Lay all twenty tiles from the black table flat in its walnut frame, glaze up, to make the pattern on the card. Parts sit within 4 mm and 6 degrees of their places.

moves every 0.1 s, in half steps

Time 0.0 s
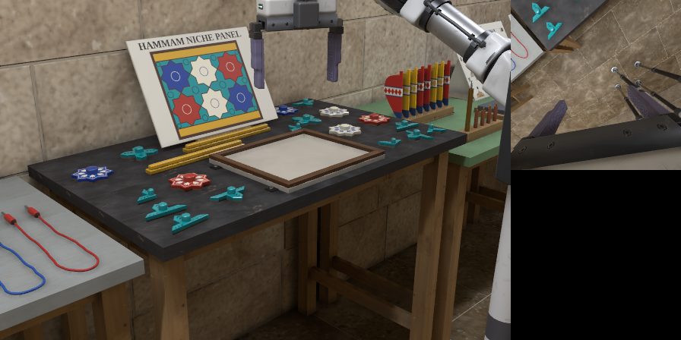C520 R515551481500600500595499532110e568520549

R500500500500500500460
R489508507500504500460
R472522520500512500460
R454540535500518500500
R439554549500524500460
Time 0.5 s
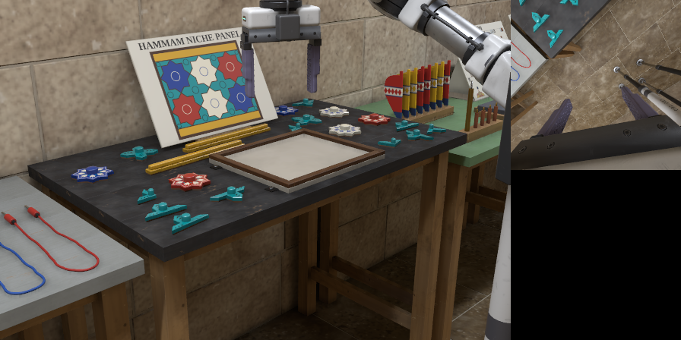C520 R508557487501600500597499522083e567522550

R433564553500526500460
R436572552499526502460
R437576548499526502472
R439576547501526503500
R439578547502524501500
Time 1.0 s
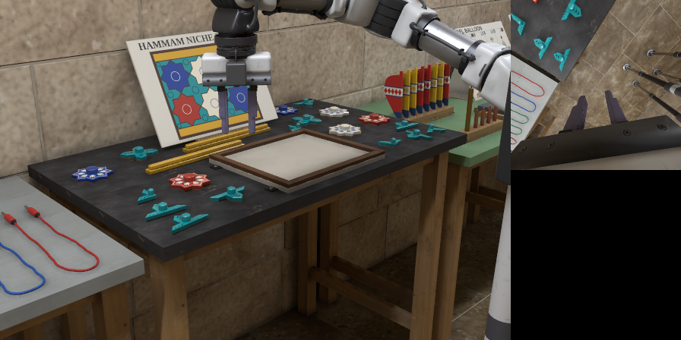C520 R490577500501600500600499498034e563531552

R439578547500524500500
R440580545499524502500
R441580543501524503500
R443580544501524503500
R443582544499524502500
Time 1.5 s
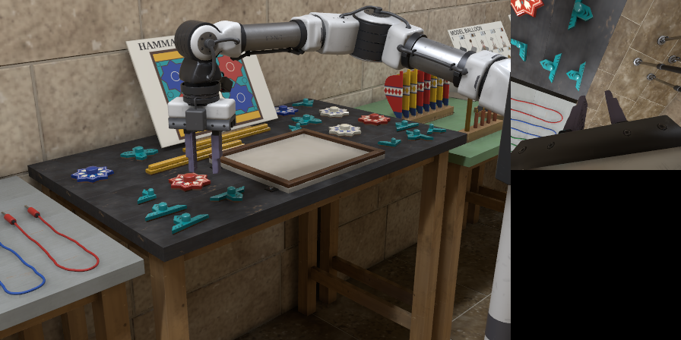C520 R475599512501600500597499475034e557542550

R448580541499520502500
R455576533501518503500
R466564524502514501500
R477548517500508500500
R488530511499504502500
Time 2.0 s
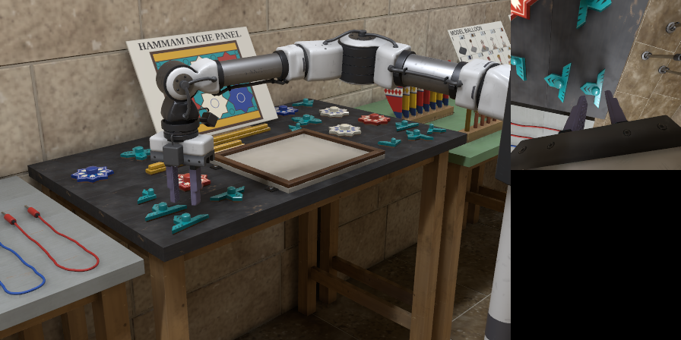C520 R465617519501600500593499463034e551553547

hold
hold
R498498499
hold
hold
R501502498
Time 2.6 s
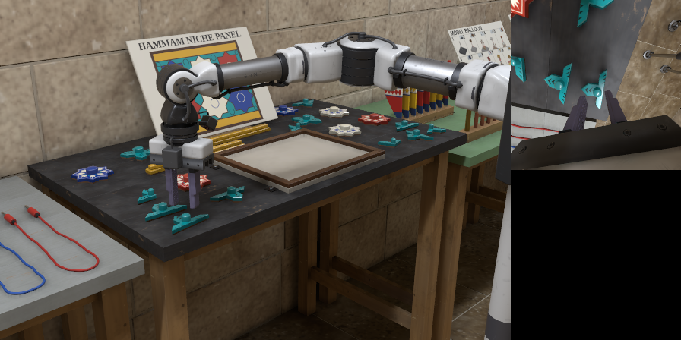C520 R465617519500600500593500463034e551554547

R501516496
R501532496501500498500
R501534498
R501528498
R500516500
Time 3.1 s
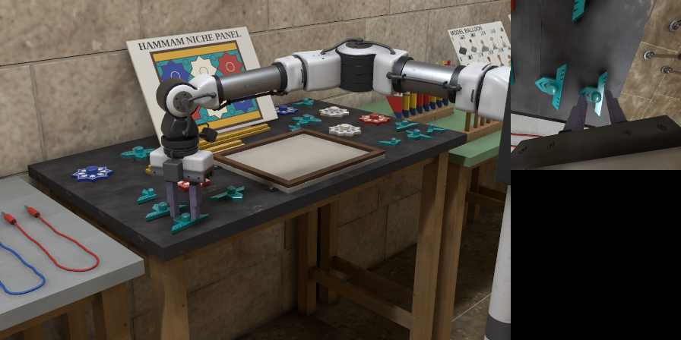C520 R465624519501600500593499463034e550557546

hold
hold
R500500500500500500482
hold
hold
hold
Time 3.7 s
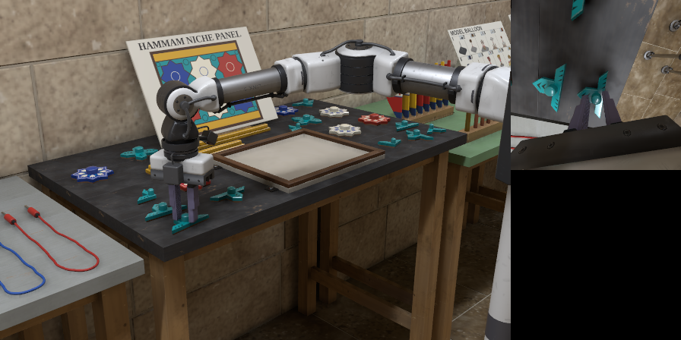C520 R465625519501600500593499463018e550557546

hold
hold
R500496500
R502474501
R504450508
R515440537500502500500
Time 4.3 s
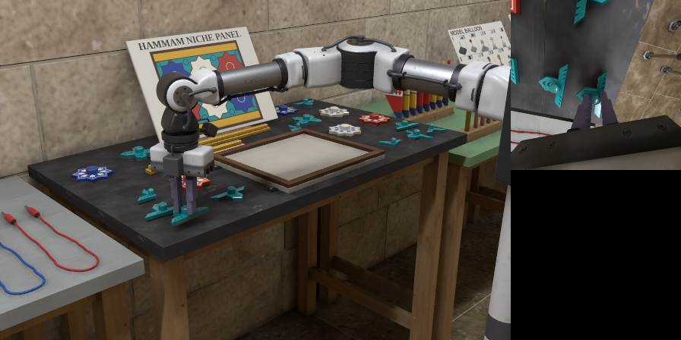C520 R465619519501600500593499463017e551554547

R527446569500504500500
R538464592
R546482599500504500500
R553492599500504500500
R558496596500504500500
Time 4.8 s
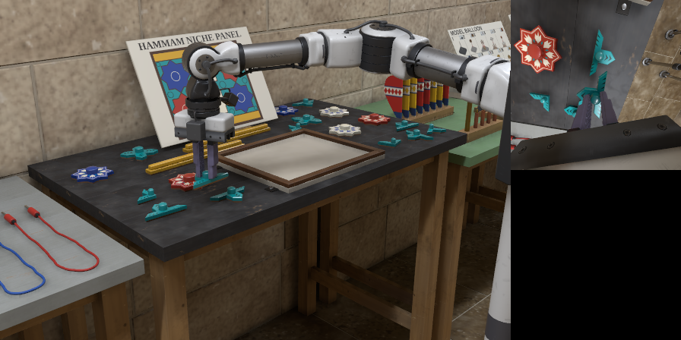C520 R476611543500600500591500460017e565550559

R563498592500504500500
R569498587500504500500
R575500583501504498500
R578500580501504498500
R583500573500504500500
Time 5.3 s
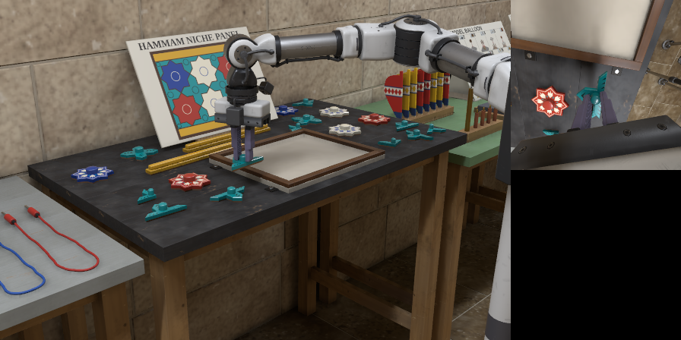C520 R495610566500600500590500456017e585549571

R588500569500504500500
R592500564500506500500
R594502558
R589502550499504497500
R581502541499504497500
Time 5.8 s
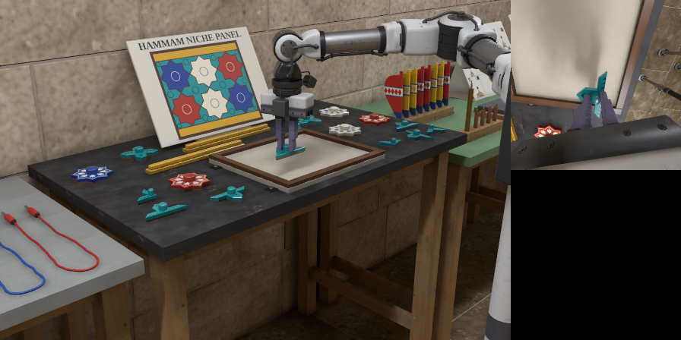C520 R519611583500600500588500453017e609548577

R564502529
R546504520
R524514510
R508522503
R500516500
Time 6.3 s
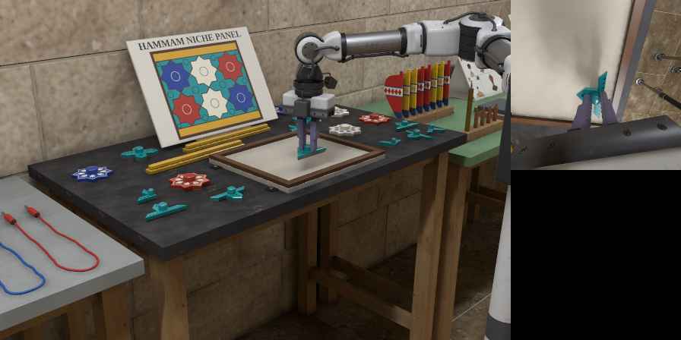C520 R530614588500600500588499452017e619549577

R500506500
hold
hold
hold
R499504496
R501510492
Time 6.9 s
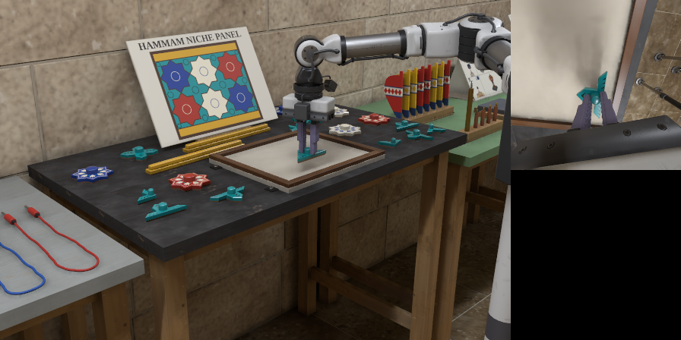C520 R530615587501600500588499452017e619549577

R500516494
R501520498
R500522500
R499520502
R500516500
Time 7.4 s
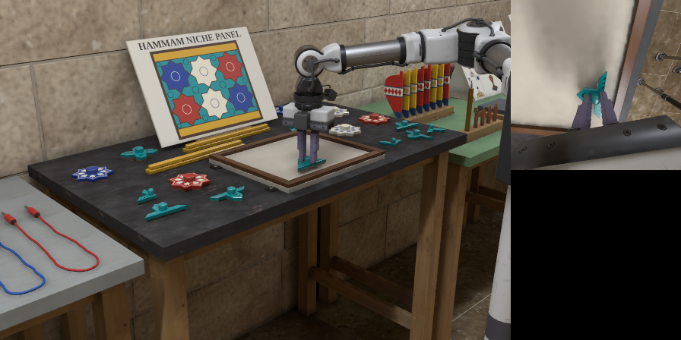C520 R530620587501600500588499452017e619552578

R500514500502502501511
hold
R500502500499500502500
hold
R502496501
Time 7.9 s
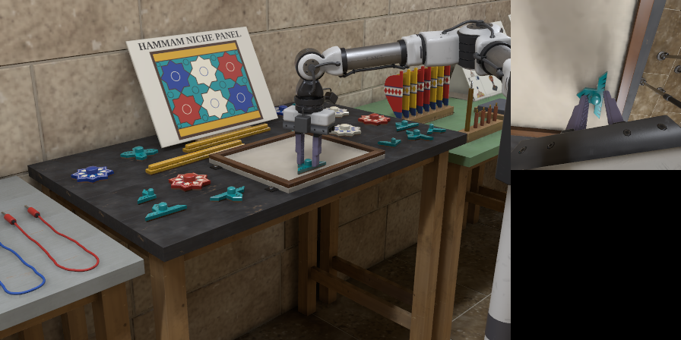C520 R530622587500600500587500451028e620553578

R503476503
R511458510501504498500
R536460530500516500500
R565472552500526500506
R580486564500530500500
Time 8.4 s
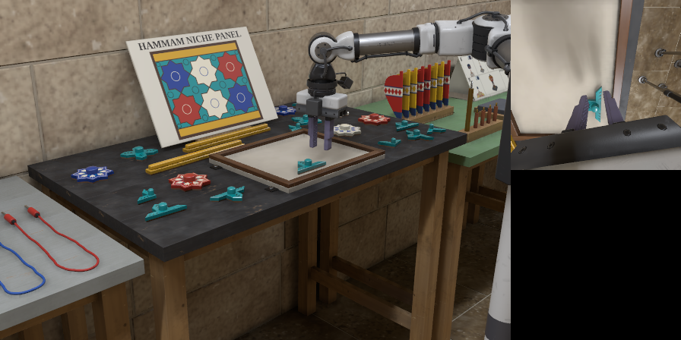C520 R540613595500600500580500440028e627549577

R581494566500532500500
R579498565500532500500
R581498564500532500500
R581500564500532500500
R581500566501532498500
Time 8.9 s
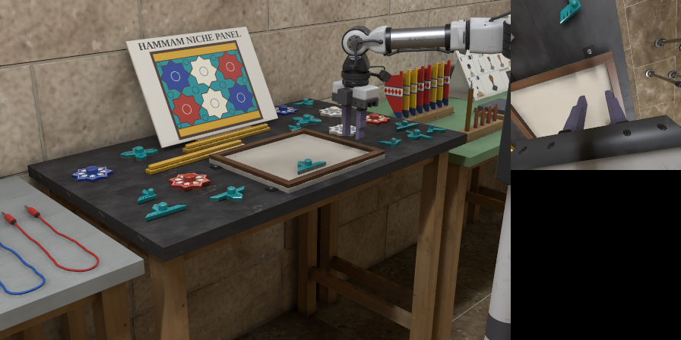C520 R562613613500600500558500419034e642548574

R581500566501532498500
R581500566500532500500
R581500566500532500500
R581500566500532500500
R581500566500532500500
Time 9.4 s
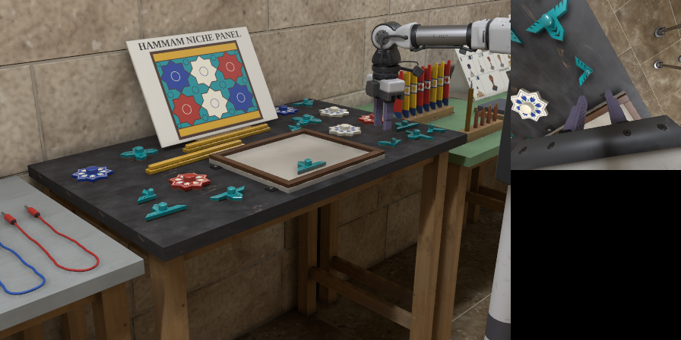C520 R584613631500600499531500405034e651549571

R581502566501532498500
R581506566501532498500
R580508564500532500500
R573510559502528501500
R563514551503524499500
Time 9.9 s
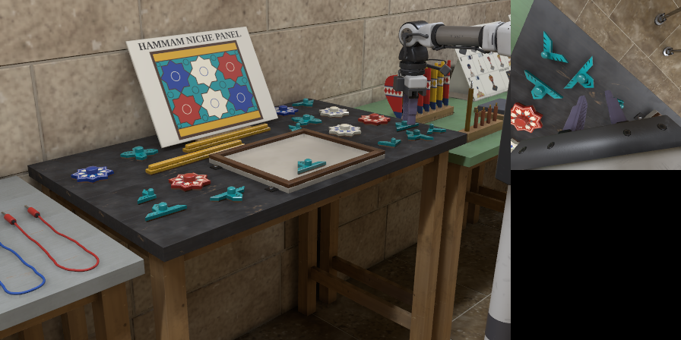C520 R605615648500600500503500400034e652551571

R549514540501520498500
R534514529500514500500
R516508514
R505502504503502499500
hold
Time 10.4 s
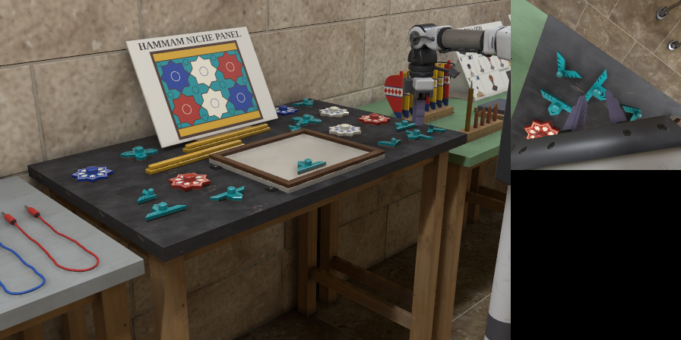C520 R611617653500600500494500400034e650554572

R500500500500500500500
hold
hold
hold
R498516499
R499534497
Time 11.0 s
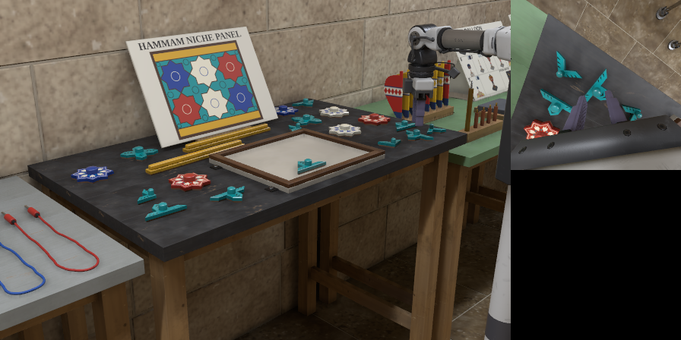C520 R611619653500600500494500400034e650554572

R499538497
R500530500
R500516500
hold
R500500500
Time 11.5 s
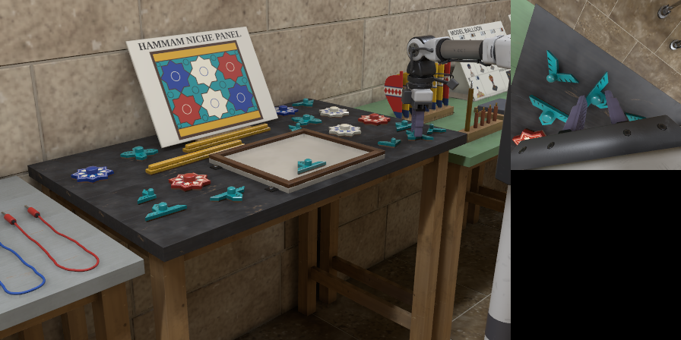C520 R611625653500600500494500400034e651558572

R500500500498500499481
hold
hold
hold
hold
hold
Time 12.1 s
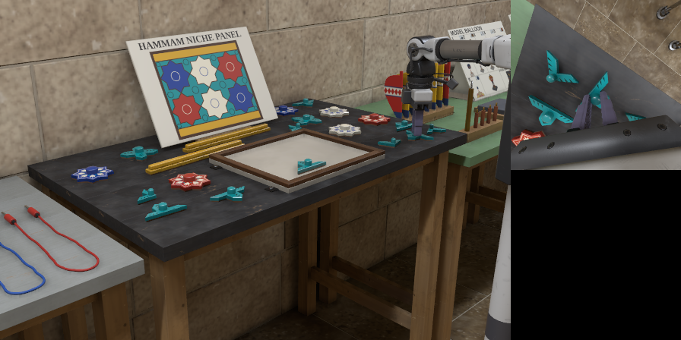C520 R611625653500600499494499400017e650558573

R500488500
R500464500
R483446500
R453440503
R425452502500498500500
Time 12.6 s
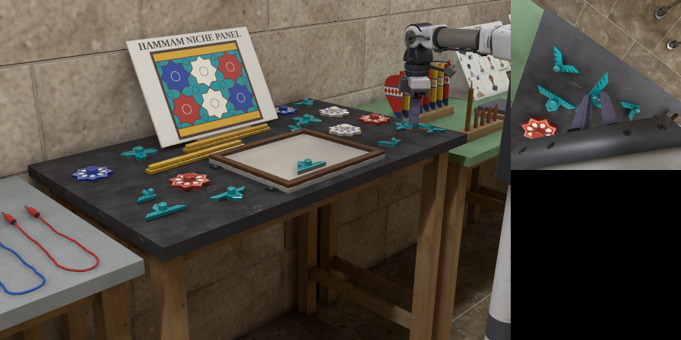C520 R606615653500600499494499400017e647553573

R410470498500496500500
R403486492500496500500
R401492487
R402496479502496501500
R404498471
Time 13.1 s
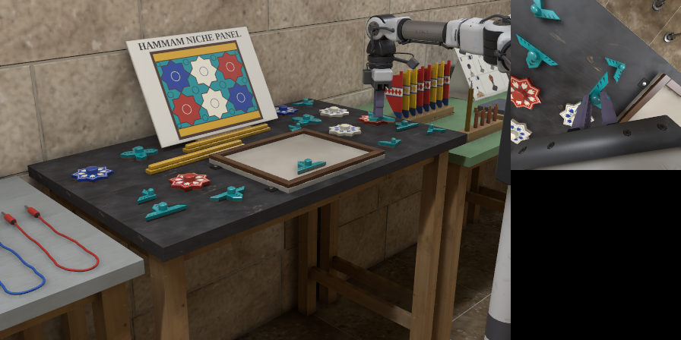C520 R580611650500600499497499400017e632551577

R409500464500496500500
R409500456
R417502452500496500500
R428502452
R442502459499498502500
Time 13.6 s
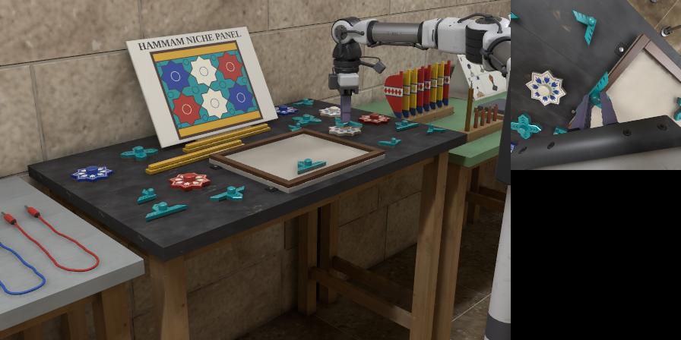C520 R557611638501600500500500400017e624550577

R457502466499498502500
R474510478
R490520492
R498522499
hold
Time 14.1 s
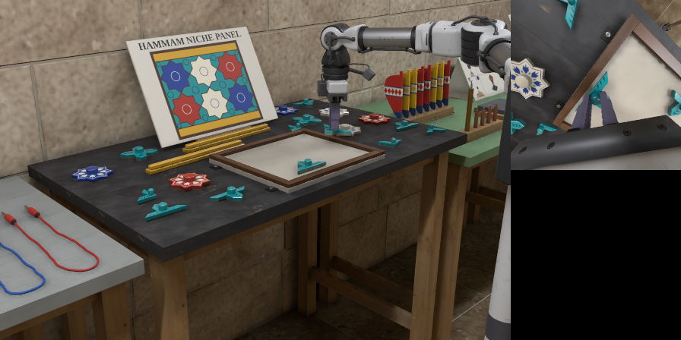C520 R551614633500600500501500400017e622551578

hold
hold
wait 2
R500510500
R500522500498498499500
R500528500
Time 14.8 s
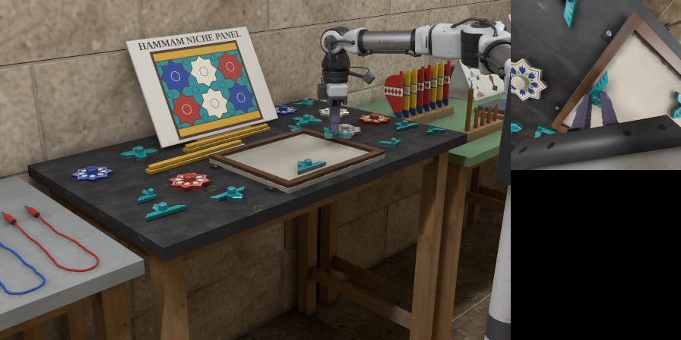C520 R551617633500600499502499400017e621553578

R500528500
R500522500
R500516500500500500511
hold
hold
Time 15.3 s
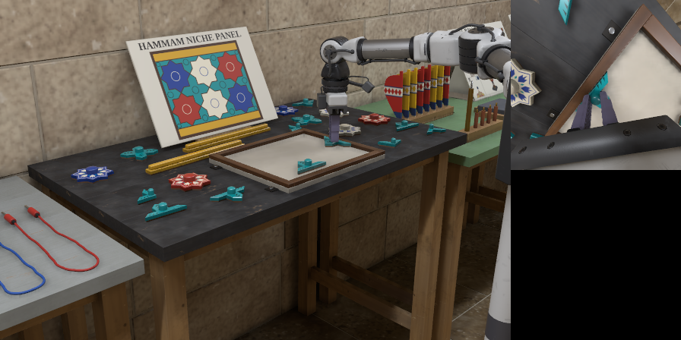C520 R551622633501600499502499400017e621555578

hold
hold
hold
R500498500
R502480501
R509462499500504500500
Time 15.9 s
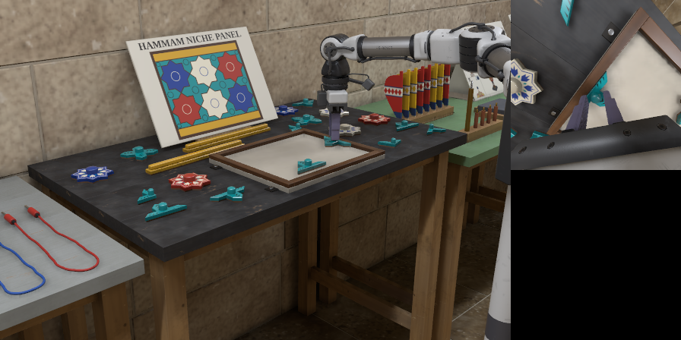C520 R551619633500600498502498400028e621554578

R536458500502512501500
R567468502500520500500
R584482502500524500500
R589492501500526500500
R589500501500526500500
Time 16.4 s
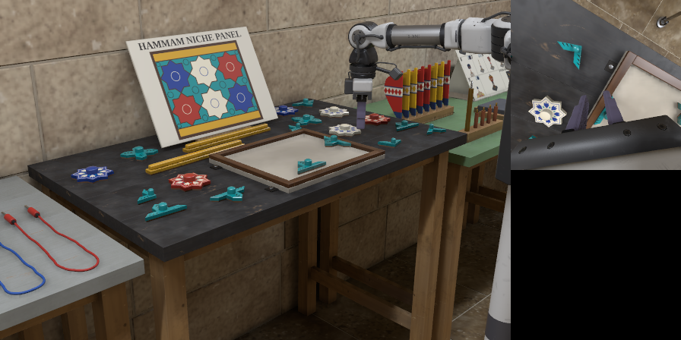C520 R571613634500600500481500402028e637549575

R586506502500526500500
R580514502498524499500
R570518501498522499500
R555518500501516498500
R538514500501510498500
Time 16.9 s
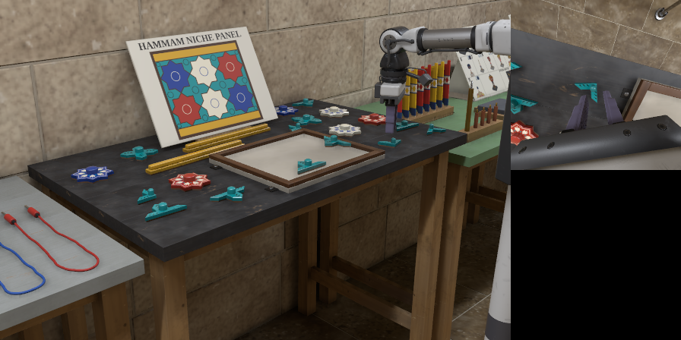C520 R589617634501600500463500407028e652549571

R519508500500506500500
hold
hold
hold
hold
R499516502
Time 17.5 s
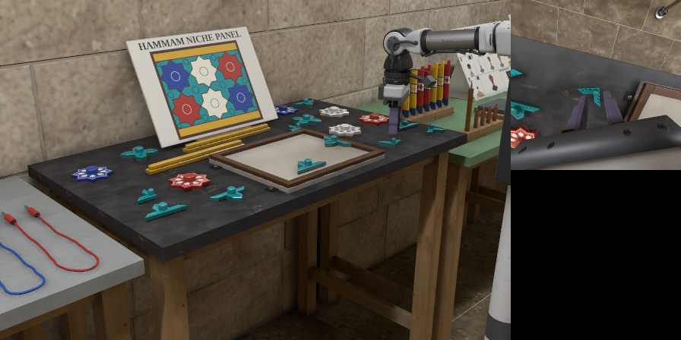C520 R591618634500600500461500408028e654549570

R497532501
R498536499
R501528498
R500514500
R500504500
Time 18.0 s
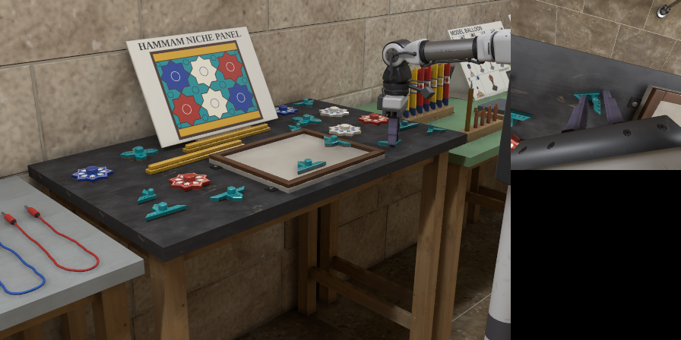C520 R591625634500600500461500408028e653553571

hold
R500500500500500500482
R500500500
hold
hold
hold
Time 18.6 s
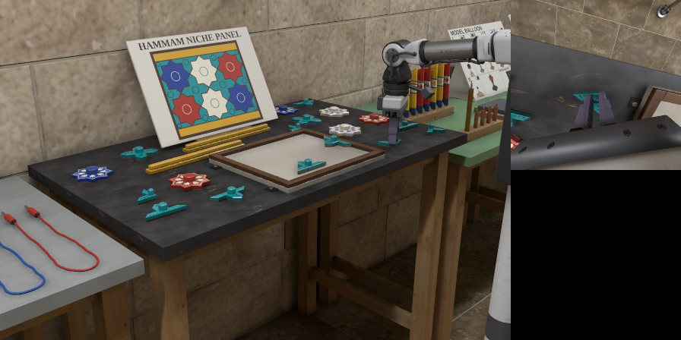C520 R591625634501600500461500408012e653553571

hold
R500496500
R500474500
R498452499500498500500
R486446497500484500500
R475454493498470499500
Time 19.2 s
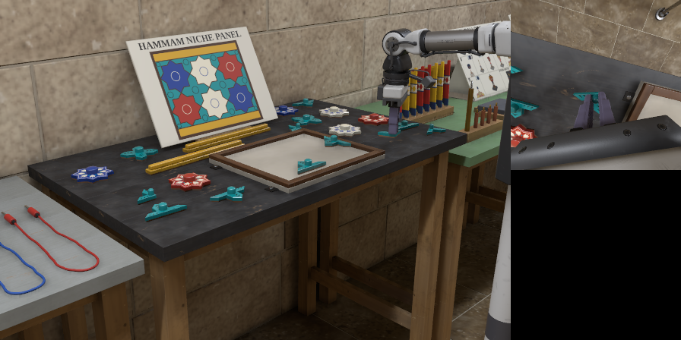C520 R590617634500600500466500406012e653549571

R469468491500464500500
R472482490500464500500
R472488490500464500500
R472492490500464500500
R475494487500464500500
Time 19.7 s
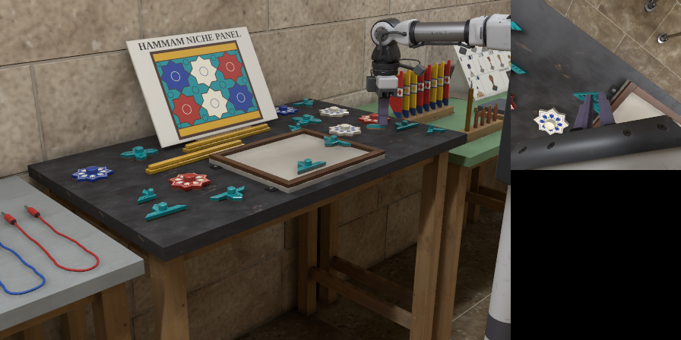C520 R581611631501600500499500400012e649547572

R476496485500464500500
R476498485500462500500
R476500483500462500500
R477500481500464500500
R479500482500464500500
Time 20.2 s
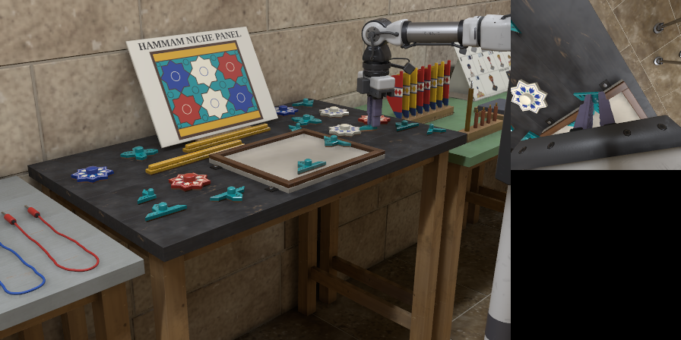C520 R575611627501600500534500406012e647547573

R479500480500464500500
R480502478500464500500
R481502476500464500500
R481502476500464500500
R484502478500466500500
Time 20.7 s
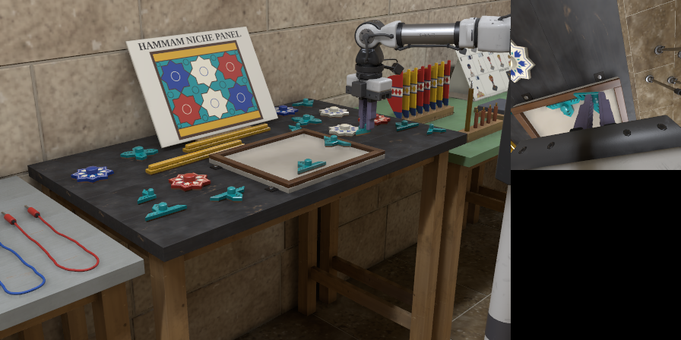C520 R570611621501600500564500423012e646548573

R486502480498470499500
R491500484498478499500
R492502487500484500500
R496512492
R499522497
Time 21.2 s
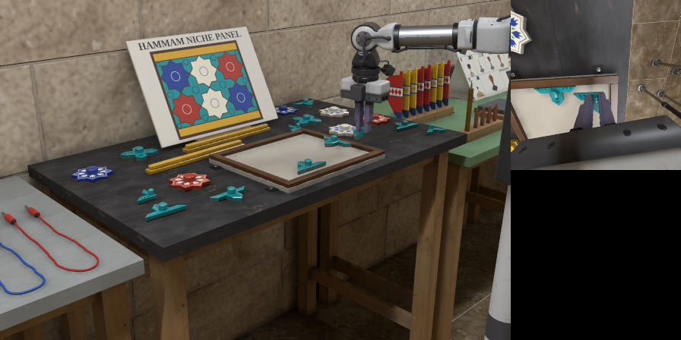C520 R567612617501600500577499437012e646549573

R500518500
hold
hold
hold
hold
R500510500500498500500
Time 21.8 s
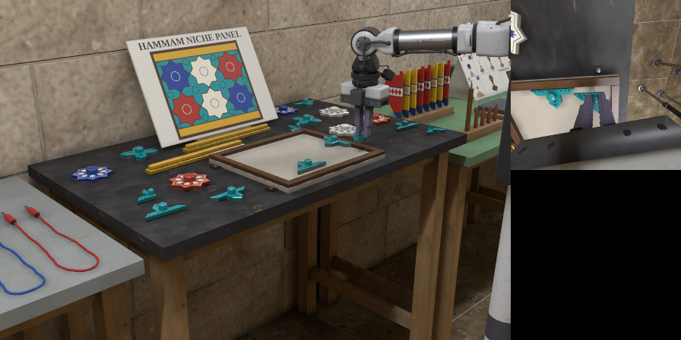C520 R567614617501600500577499436012e646550573

R500522500
R500528500499498502500
R500526500
R500522500500500500500
R500516500500500500510
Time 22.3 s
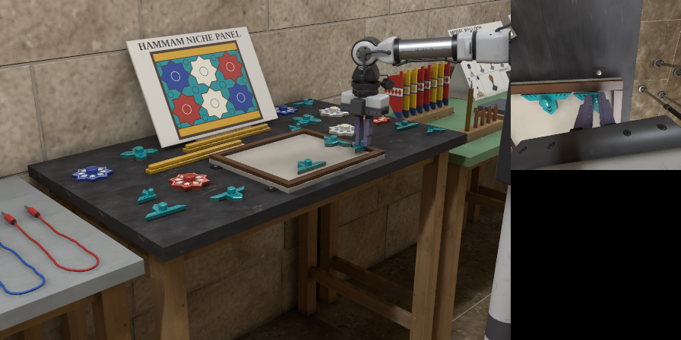C520 R567621617500600499578500437012e646553574

hold
hold
hold
hold
R500500500
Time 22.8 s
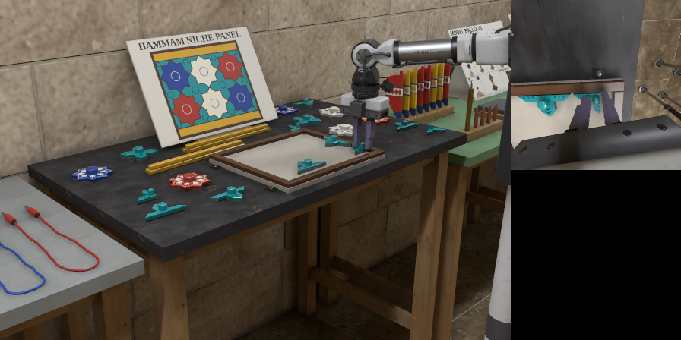C520 R567622617500600499578500437022e646554574

R500496500
R496476501
R483458500500502500500
R448460499500504500500
R411472499500506500522
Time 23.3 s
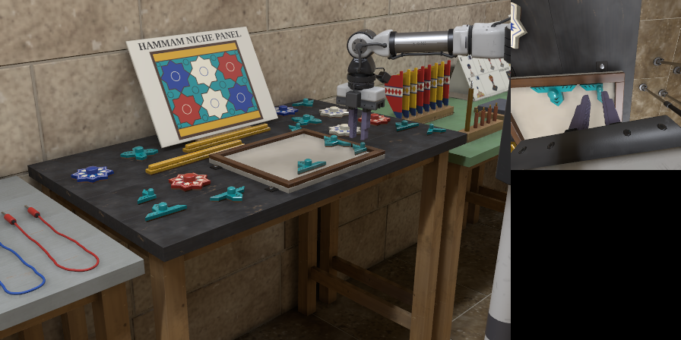C520 R562615617500600500577500436022e642551575

R394486499501508498500
R391494498501508498500
R390498500500508500500
R390498500499508502500
R390500500502508501500
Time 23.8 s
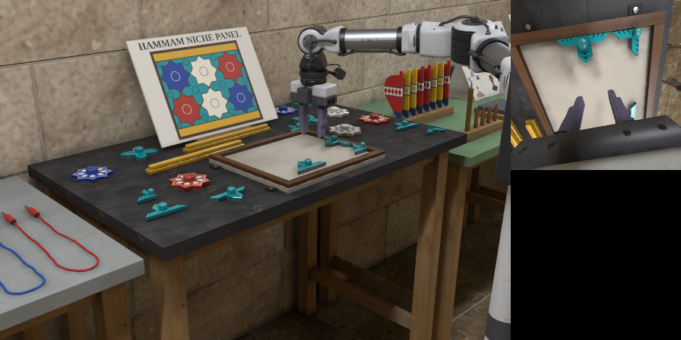C520 R533613617501600499572499431044e613551577

R392500499502508501500
R401500499502506501500
R413500501502506501500
R432502502
R451502500502504501500
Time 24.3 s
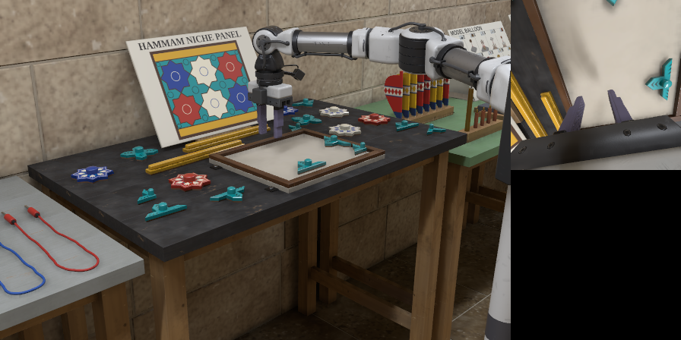C520 R508613616501600499568499427044e585554571

R474500502
hold
hold
hold
B501500501
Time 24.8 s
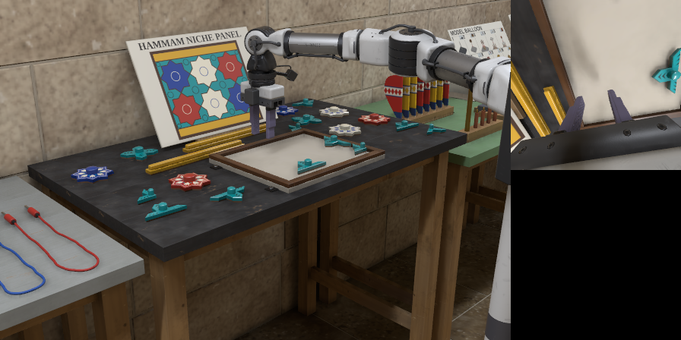C520 R504613616501600500567500426044e581554570

B507502507
B518506519
B531512533
B543516544
B551519553
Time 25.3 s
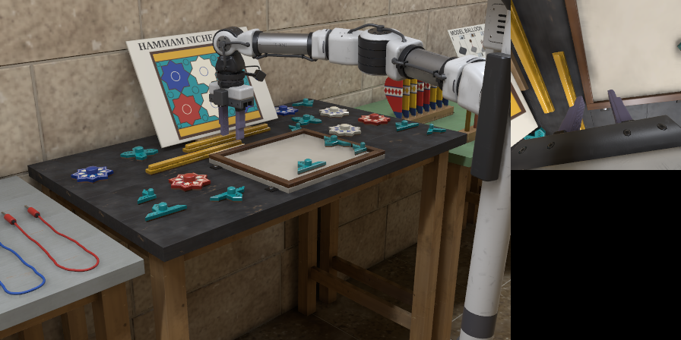C520 R480613614500600500573500432044e561554574

B556521558
B557522560
B555522559
B551520554
B543516546
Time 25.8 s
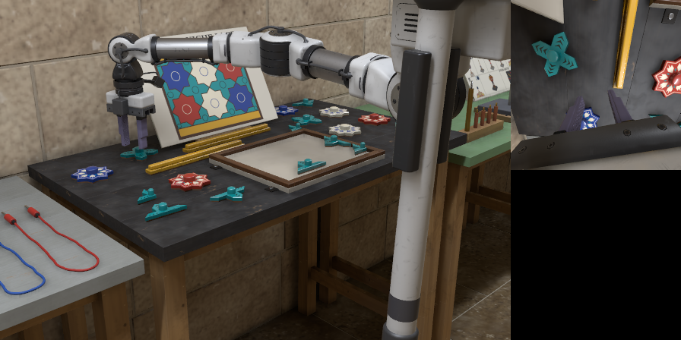C520 R422613598501600500586499450044e510554577

B533512535
B521508523
B509503509
hold
hold
